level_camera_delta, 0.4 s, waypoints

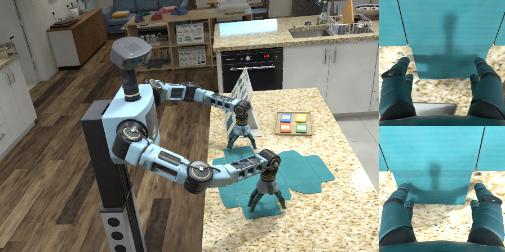R 214 1026 1198, -4 100 -1, 100 4 9, 112, tips 19 -66 131, 19 66 131, -19 66 131, -19 -66 131. L 170 1026 1671, -5 100 0, -100 -5 -9, 112, tips 19 66 131, 19 -66 131, -19 -66 131, -19 66 131. Base. Camera 1969, -5 46 88, 99 10 0

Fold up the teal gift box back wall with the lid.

R501510500t500500500i500500500m500500500r500500500 L500510500t500500500r500500500 B500500500
